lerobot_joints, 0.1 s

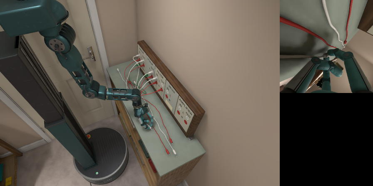R joints 22 2 81 -9 -77 54, 399 -247 866, 21 -75 -63, 17 -60 78, 21, tips 0 30 106, 11 6 150, -13 7 152. Torso joints 835. Base. Camera 151 -727 1864, 23 59 -77, 92 -39 -2
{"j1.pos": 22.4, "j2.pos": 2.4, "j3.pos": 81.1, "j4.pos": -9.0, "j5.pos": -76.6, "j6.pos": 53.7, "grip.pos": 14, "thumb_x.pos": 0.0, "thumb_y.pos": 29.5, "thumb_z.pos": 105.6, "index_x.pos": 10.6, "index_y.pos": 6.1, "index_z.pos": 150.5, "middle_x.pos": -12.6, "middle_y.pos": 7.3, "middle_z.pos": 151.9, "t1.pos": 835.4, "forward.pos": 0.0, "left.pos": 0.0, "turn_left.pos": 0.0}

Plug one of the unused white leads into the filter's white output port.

{"j1.pos": 22.4, "j2.pos": 2.5, "j3.pos": 81.7, "j4.pos": -9.0, "j5.pos": -77.5, "j6.pos": 53.7, "grip.pos": 4, "thumb_x.pos": 0.0, "thumb_y.pos": 29.5, "thumb_z.pos": 106.1, "index_x.pos": -5.3, "index_y.pos": -3.1, "index_z.pos": 140.2, "middle_x.pos": 4.4, "middle_y.pos": -2.6, "middle_z.pos": 141.5, "t1.pos": 835.5, "forward.pos": 0.1, "left.pos": 0.0, "turn_left.pos": 0.0}
